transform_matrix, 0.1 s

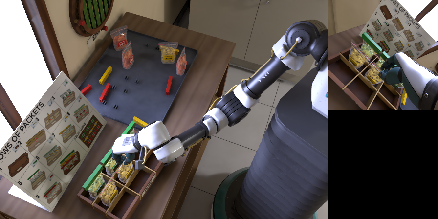R 548 -425 937, 4 1 -100, 51 -86 1, 0, tips 18 44 123, 21 59 124, 5 55 121, -10 40 66, -22 39 60. Base. Camera 844 71 2044, -41 -41 -82, -72 70 0
matrix: 0.859 0.510 0.045 0.548 0.511 -0.860 0.011 -0.425 0.044 0.013 -0.999 0.937; gripper: 0.000; thumb: 0.018 0.044 0.123; index: 0.021 0.059 0.124; middle: 0.005 0.055 0.121; ring: -0.010 0.040 0.066; little: -0.022 0.039 0.060
base: 0.000 0.000 0.000

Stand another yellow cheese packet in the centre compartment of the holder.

matrix: 0.859 0.511 0.044 0.548 0.511 -0.860 0.012 -0.424 0.044 0.012 -0.999 0.936; gripper: 0.004; thumb: 0.018 0.040 0.123; index: 0.021 0.063 0.124; middle: 0.005 0.059 0.121; little: -0.021 0.039 0.060
